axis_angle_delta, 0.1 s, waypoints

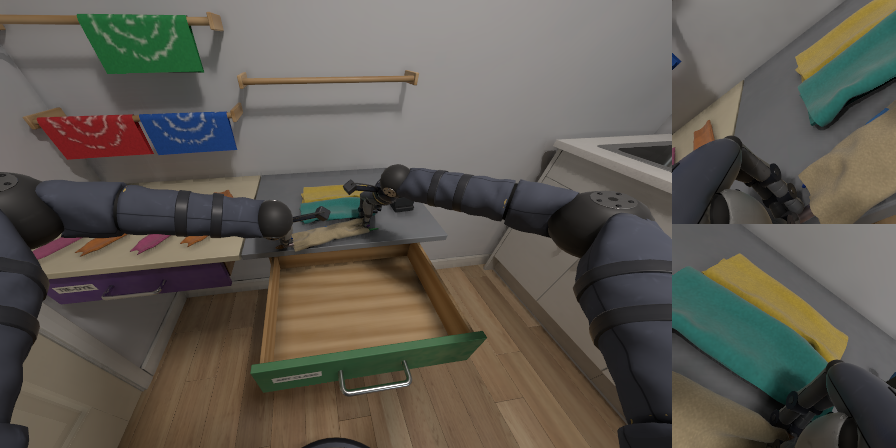R 686 -89 821, -1 8 -100, 99 15 0, 0, tips 15 39 125, 24 50 125, 6 47 125, -10 41 60, -21 40 54. L 594 142 820, 13 4 -99, -95 -29 -14, 0, tips 15 -41 123, 23 -51 125, 6 -52 124, -10 -42 58, -21 -41 53. Base. Head 0 39. Camera 135 0 1255, 78 0 -63, 0 -100 0

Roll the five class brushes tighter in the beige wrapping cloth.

right position: 0.0 0.1 0.0; thumb: 0.0 0.6 -0.1; index: -0.2 -0.3 -0.1; middle: 0.0 -0.2 -0.1; ring: 0.0 0.0 -0.1; little: 0.0 0.0 0.0
left position: 0.3 -0.7 -0.2; rotation: -0.18 -0.61 0.77 0.5; thumb: 0.1 -0.2 -0.1; index: -0.1 0.3 -0.1; middle: 0.0 0.1 -0.1; ring: 0.0 0.1 0.1; little: 0.1 0.0 0.0
base: -0.1 0.0 -0.1
head: -0.7 -0.2
